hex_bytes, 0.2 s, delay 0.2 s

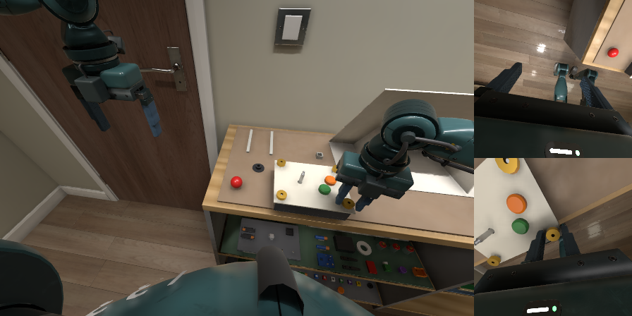R 259 366 235, 0 100 -1, 91 0 -41, 32. L -226 221 324, 0 100 0, 99 0 -16, 110. Base. Camera 438, 0 69 72, 100 0 0

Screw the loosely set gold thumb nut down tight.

7F58007FB819803350B68800800800800800800000800800800
